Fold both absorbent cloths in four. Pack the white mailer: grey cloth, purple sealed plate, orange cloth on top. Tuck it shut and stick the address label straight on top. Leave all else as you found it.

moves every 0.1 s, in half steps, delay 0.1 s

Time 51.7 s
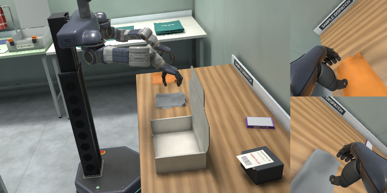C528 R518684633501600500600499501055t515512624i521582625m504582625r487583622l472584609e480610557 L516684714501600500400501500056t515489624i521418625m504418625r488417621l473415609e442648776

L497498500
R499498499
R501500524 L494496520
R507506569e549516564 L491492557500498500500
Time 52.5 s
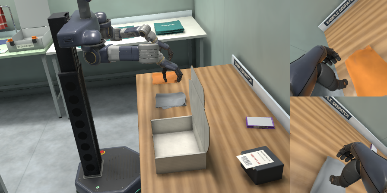C528 R521686655500600499600500501055t515512624i521582625m504582625r487583622l472584609e494615581 L514682733500600500400500499056t515489624i521418625m504418625r488417621l473415609e425645782

R507508606e528520608 L486486588501498501500
R508508605e518518606 L487486589e451492501
R510510606501502499500e508518607 L487486589500498500500e458498500
R510508609e500518607 L487486589e463494500
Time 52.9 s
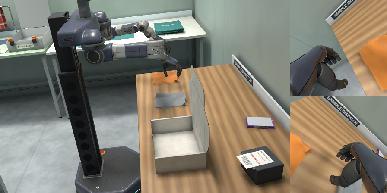C528 R523688679500600499600500501055t515512624i521582625m504582625r487583622l472584609e498619605 L511679753500600500400500498056t515489624i521418625m504418625r488417621l473415609e412643782

R508506607e491516605 L487486589500498500500e469490500
R507508606e483518605 L486488588e476492499
R510514600e476520600 L489486582500498500500e480490500
R513524589e469522593 L489488574
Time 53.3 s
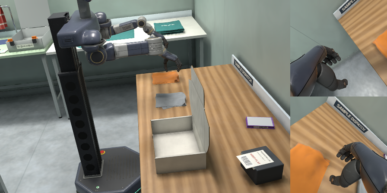C528 R525690701500600499600500500055t515512624i521582625m504582625r487583622l472584609e496622623 L509677770500600500400500497056t515489624i521418625m504418625r488417621l473415609e407641782

R514542562 L491490551501498499500
R514562525 L496494521
R513570501
R507566493
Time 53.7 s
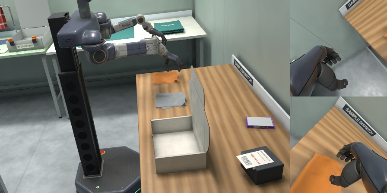C528 R528701715500600499600500500055t515512624i521582625m504582625r487583622l472584609e490631639 L507675782500600500400500496056t515489624i521418625m504418625r488417621l473415609e405640782

R500546494
R497520497
hold
hold
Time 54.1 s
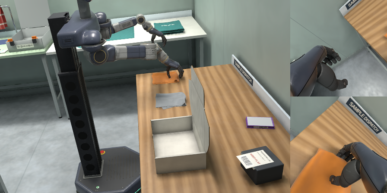C528 R529709714501600500600499500055t515512624i521582625m504582625r487583622l472584609e489635639 L507675782500600500400500496056t515489624i521418625m504418625r488417621l473415609e405640782

hold
Rt501506500i500495500m500495500r500495500l500496500
hold
Ri500495500m500495500r500495500l500496500
Rt500504500i500495500m500495500r500495500l500496500
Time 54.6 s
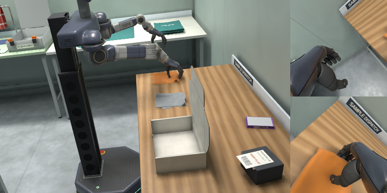C528 R528709715500600500600500500049t515515624i521578625m504578625r488579622l472581609e489635639 L507675782500600500400500495056t515489624i521418625m504418625r488417621l473415609e405640782

Rt500504500i500495500m500495500r500495500l500496500
Rt500504500i500495500m500495500r500495500l500496500 L499498499
R500500497t500504500i500495500m500495500r500495500l500496500
Rt500504500i500495500m500495500r500495500l500496500
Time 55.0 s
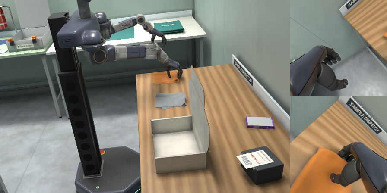C528 R528709715500600500600500500040t515517624i521572625m504572625r488573622l472576609e489635639 L507675782500600500400500495056t515489624i521418625m504418625r488417621l473415609e405640782

Rt500505500i500495500m500495500r500495500l500496500
Rt500505500i500495500m500495500r500495500l500495500
Rt500505500i500495500m500495500r500495500l500495500
Rt500505500i500495500m500495500r500495500l500495500
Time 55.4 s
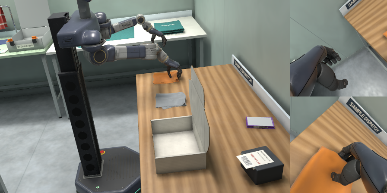C528 R529709715500600500600500500029t515521624i521565625m504565625r488566622l472570609e489635639 L507675782500600500400500495056t515489624i521418625m504418625r488417621l473415609e405640782

Rt500506500i500495500m500495500r500494500l500494500
Rt500506500i500495500m500495500r500494500l500494500
Rt500507500i500495500m500495500r500494500l500494500
Rt501507500i500494500m500494500r500494500l501494500
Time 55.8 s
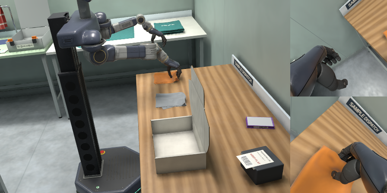C528 R529709715500600500600500500019t514525625i521559626m504559626r488559622l472562609e489635639 L507675782500600500400500495056t515489624i521418625m504418625r488417621l473415609e405640782

Rt501507500i500494500m500494500r500494500l501494500
Rt501508499i500493499m500494499r500494500l500494500
Rt500509499i500493499m500494499r500494500l500494500
Rt500507499i500493498m500494499r500495499l500494500
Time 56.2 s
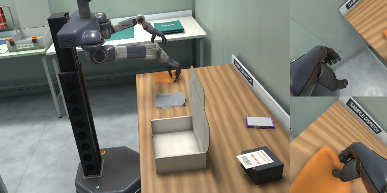C528 R529709715501600500600499500008t515530625i521553626m504552626r487551622l472555610e489635639 L507675782500600500400500495056t515489624i521418625m504418625r488417621l473415609e405640782

Rt500503499l500495500
Rt502517495i499491497m500496498
Rt503531488i498486494m501494496
Rt505539482i497480491m501491495
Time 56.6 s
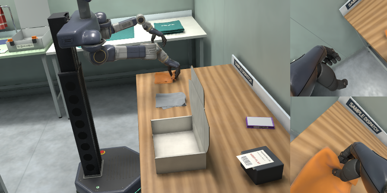C528 R529709715501600500600499500002t515533625i522551626m504549625r487548622l472549610e489635639 L508675782500600500400500495056t515489624i521418625m504418625r488417621l473415609e405640782

R494478497m501491495e503484500
R490436499e510462493
R483406497t505537482i497479490m500490495e514448492
R469398494e514444486
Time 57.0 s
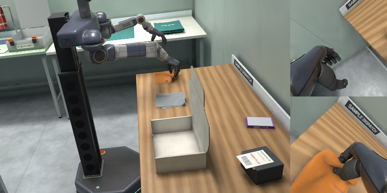C528 R528703715501600500600499500000t515535625i521550626m505550625r487548622l472549610e490631639 L508675782500600500400500495056t515489624i521418625m504418625r488417621l473415609e405640782

R462402487m500489494 L499498490
R465410473499496501500t505538482 L500498477
R472420455500490500500 L504498462
R479432433501482501500e523456421 L507500442
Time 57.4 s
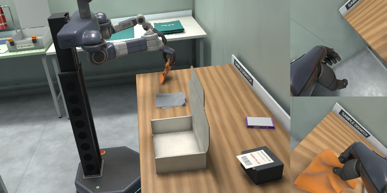C528 R520680711501600500600499503000t515535625i522550626m502550625r487547621l472549610e495617629 L508675779500600500400500495056t515489624i521418625m504418625r488417621l473415609e406641782

R485440417501476501500i497478489m503488494e521460400 L509500432
R486442407500474500500e514464387 L509500426
R486446407500476500500e504468385 L510500422
R486450407500476500500e493470385 L509502421
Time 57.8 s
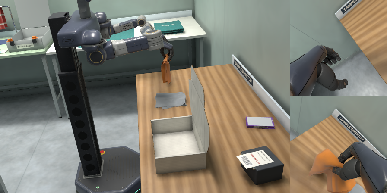C528 R517667693501600501598498520000t516535625i521550626m508550626r487547621l472549610e498609605 L510675764500600500400500495056t515489624i521418625m504418625r488417621l473415609e410641783

R486456407501474499500e483478381 L510504419
R485464405501474499500e473486380 L513504414
R486472404500474500500 L513508405
R487482402500474500500 L513510400e571508494
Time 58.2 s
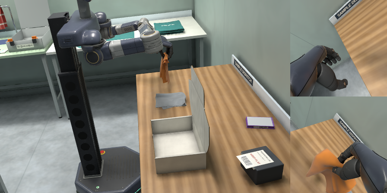C528 R514658673502600502593497538000t516535625i521551626m508550626r487547621l472549610e492605579 L513677746500600500400500495056t515489624i521418625m504418625r488417621l473415609e421642783

R487488402501474499500 L514510398e581504490
R485490402501474499500 L514512395500502500500e589508482
R485490402500476500500 L514512393e595512473
R486490404500476500500 L514512395e598510465
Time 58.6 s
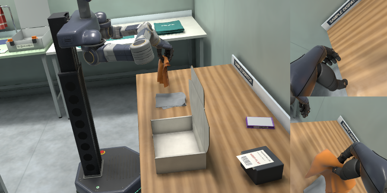C528 R512656652503600503583496555000t516535625i521551626m508550626r487547621l472549610e476609554 L516679724500600500400500496056t515489624i521418625m504418625r488417621l473415609e440643779

R486490404501474499500 L514512395e599504458
R486490404501474499500 L514512395
R486492401500474500500 L514512395
R487492402500474500500 L516512397e586508431
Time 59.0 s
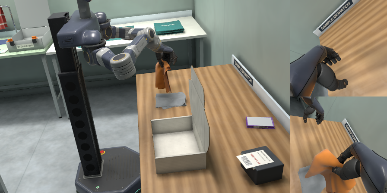C528 R509654631503600505571494570000t517535625i521551626m508549626r487547621l472549610e454618538 L520682701500600500400500496056t515489624i521418625m504418625r488417621l473415609e461645767

R486490404501472499500 L516512397e582500427
R486490404500472497500 L514512398
R485492405499474499500 L514512398
R486492407500474500500e452528494 L513512397e557502410
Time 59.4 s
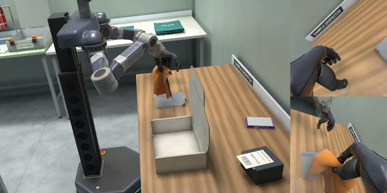C528 R506652609503600507556492582000t517535625i521551626m508549626r487547621l472549610e437629533 L524685678500600500400500496056t515489624i521418625m504418625r488417621l473415609e477646749

R487492405500474500500e463518497 L513514397e551496407
R486490404499474499500e473512499 L514512398e543496407
R485490405499472499500e483508500 L514512398499502499500e533498405
R486490407500472500500e493500499 L514512398e524496405
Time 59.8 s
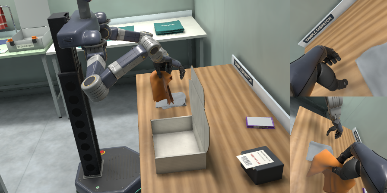C528 R503650588503600508539491592000t517535625i521551626m508549626r487547621l472549610e429633532 L527688655499600500400499496056t515489624i521418625m504418625r488417621l473415609e487645728

R487492414500476500500e500494500 L516518408e517496410
R490494428497480500500e504492499 L517530421e507502422
R492494452497486500500e507490499 L516546448e499512445
R496496482m497489494 L513564482e492524475
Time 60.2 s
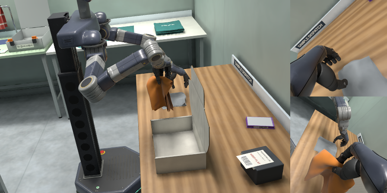C528 R501649572503599510524490596000t517535625i521551626m508549626r487547621l472549610e428632532 L530693637500600500400500497056t515489624i521418625m504418625r488417621l473415609e489645714

L510568501e489528491
R499498504 L503564506e489526497
L497544503
L497518500
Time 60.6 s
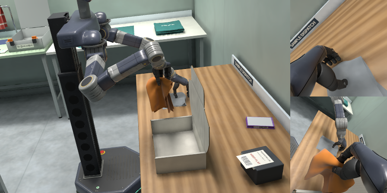C528 R501648569502600509522491597000t517535625i521551626m508549626r487547621l472549610e428631532 L533708634500600500400500497056t515489624i521418625m504418625r488417621l473415609e487651710

hold
hold
hold
Lt501500501
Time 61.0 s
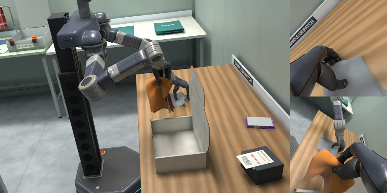C528 R501649569502600509522491597000t517535625i521551626m508549626r487547621l472549610e428631532 L533709634500600500400500497056t514489624i521418625m504418625r488417621l473415609e487651710

hold
R497498506
L497502503t502500500
hold
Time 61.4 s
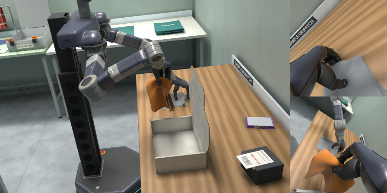C528 R501649569502600509522491597000t517535625i521551626m508549626r487547621l472549610e429631532 L533709634500600500400500497056t514489625i521418625m504418625r488417621l473415609e487651710

hold
hold
hold
hold
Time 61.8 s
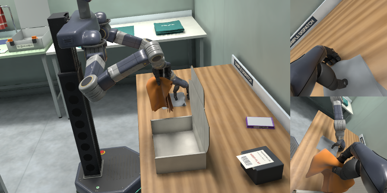C528 R501648570502600509522491597000t517535625i521551626m508549626r487547621l472549610e429631532 L533709634500600500400500497056t515489624i521418625m504418625r488417621l473415609e487651710

hold
Lt501495500i500505500m500505500r500505500l500506500
Lt500495500
Li500505500m500505500r500505500l500505500
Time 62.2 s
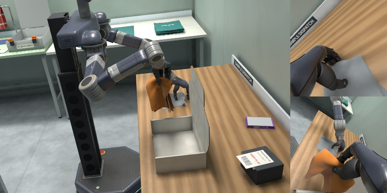C528 R501648570502600509522491597000t517535625i521551626m508549626r487547621l472549610e429631532 L533709634500600500400500497052t515487624i521421625m504420625r488420622l473419609e487651710

Lt500495500i500505500m500505500r500505500l500506500
Li500505500m500505500r500505500l500506500
Lt501495500i500505500m500505500r500505500l500505500
Lt501495500i500505500m500505500r500505500l500505500
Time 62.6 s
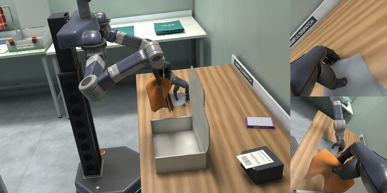C528 R501648570502600509522491597000t517535625i521551626m508549626r487547621l472549610e429631532 L532709634500600500400500497043t514485625i521427625m504427625r488426622l472426609e487651710

Lt501495500i500505500m500505500r500505500l500505500
Lt500494500i500505500m500505500r500505500l500505500
Lt500494500i500505500m500505500r500505500l500505500
Lt500494500i500505500m500505500r500505500l500505500
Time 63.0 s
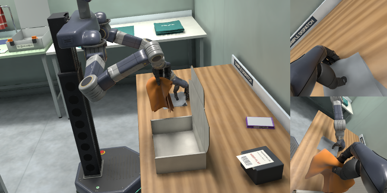C528 R501648570502600509522491597000t517535625i521551626m508549626r487547621l472549610e429631532 L532709634500600500400500497033t514481625i521434625m504433625r488433622l472432609e487651710

Lt501493500i500505500m500505500r500505500l500505500
Lt501493500i500505500m500505500r500505500l500505500
Lt501492500i500505500m500505500r500505500l500505500
Lt501492500i500506500m500505500r500505500l500505500
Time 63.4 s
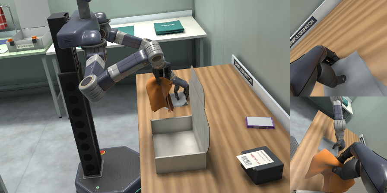C528 R501648570502600509522491597000t517535625i521551626m508549626r487547621l472549610e429631532 L532709634500600500400500497021t515476625i521440626m504439626r488439622l472439609e487651710

Lt500492499i500506500m500506500r500505500l500505500
Lt500491499i500506500m500506500r500505500l500505500
Lt500491499i500507499m500506499r500505500l501505500
Lt501497499i500507498m500506499r500505500l501505500
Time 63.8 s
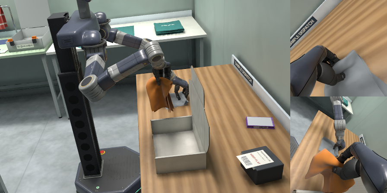C528 R501648570502600509522491597000t517535625i521551626m508549626r487547621l472549610e429631532 L532709634500600500400500497011t514471625i521445626m504445626r488444622l472445609e487651710

Li500507498m500506499r500505500l500505500
Lm500506499r500506500
Lt501487497i499503499m501502499
Lt502473492i498509496m501504497
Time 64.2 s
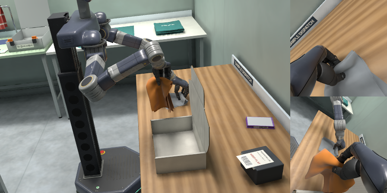C528 R501649570502600509522491597000t517535625i521551626m508549626r487547621l472549610e429631532 L533709634500600500400500497005t515471625i522451625m504450626r487452622l472451609e487651710

Lt504462484i498515492m501508495
L497492503t505463482i498518491m501510494
L494454503t505463483
L487412501r500501499
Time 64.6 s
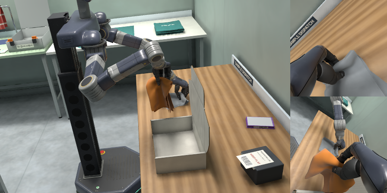C528 R501649570502600509522491597000t517535625i521551626m508549626r487547621l472549610e429631532 L532709634500600500400500497002t515466624i520449625m504449626r487452622l472451609e487651710

L473396501t504464483i498520491e517458506
L462398504500502500500m499511494e516458507
L462406515500506500500e511466517
L465414530500512500500t504463482i497521490m500512494e508468534
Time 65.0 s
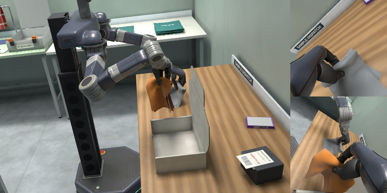C528 R501648570502600509522491597000t517535625i521551626m508549626r487547621l472549610e428631532 L526686634500600500400500498001t516465625i522449626m504449625r487453622l472451609e490642713

L470424547499524499500e503472562
L474430559497534497500
L476434566497538497500
L477436568497538497500
